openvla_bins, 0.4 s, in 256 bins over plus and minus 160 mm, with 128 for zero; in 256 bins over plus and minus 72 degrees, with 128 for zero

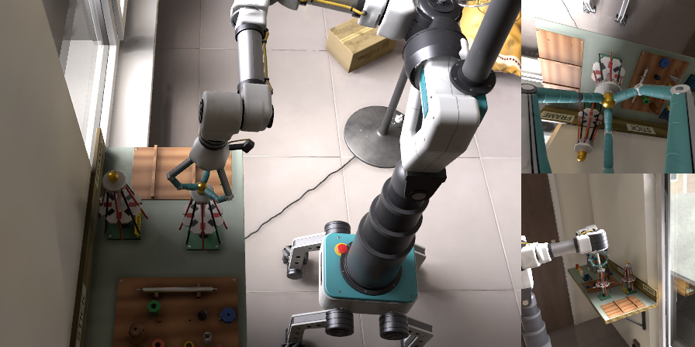R -137 44 1471, -20 55 81, -26 77 -59, 19, tips 0 -15 167, 14 8 167, -13 8 165. Base. Camera 1493, 6 -53 -84

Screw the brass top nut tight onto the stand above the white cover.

129 126 130 123 171 197 5 128 128 128 128 128 128 128 128 128 128 128 128
